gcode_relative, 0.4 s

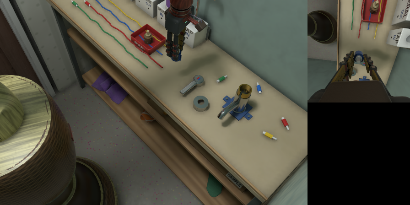R 636 126 156, 0 1 -100, 85 53 0, 33. Camera 310 -536 973, 18 50 -85, 94 -35 0

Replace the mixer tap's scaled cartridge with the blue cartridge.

G91 G1 X57.3 Y-75.8 Z22.5 A0.0 B-0.2 C-39.9 S0.0
